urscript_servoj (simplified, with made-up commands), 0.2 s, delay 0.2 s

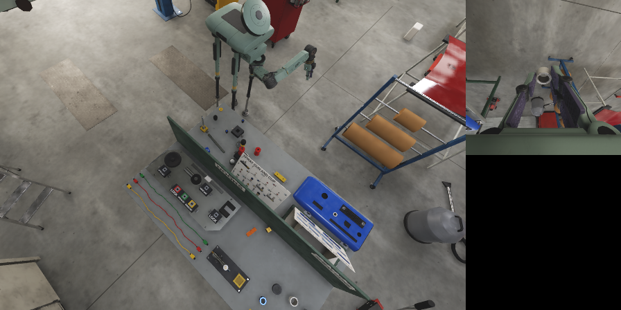R joints 38 116 -59 106 -70 98 -112, 643 189 270, 29 14 -95, -19 98 8, 27. Torso joints 594. Base. Camera 1067 -1217 1581, -25 31 -92, 70 71 5
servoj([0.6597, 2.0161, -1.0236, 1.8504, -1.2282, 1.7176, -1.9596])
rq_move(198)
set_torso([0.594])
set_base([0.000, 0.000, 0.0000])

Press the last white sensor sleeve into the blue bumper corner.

servoj([0.6594, 2.0177, -1.0232, 1.8516, -1.2286, 1.7177, -1.9578])
rq_move(219)
set_base([0.016, 0.009, -0.0293])
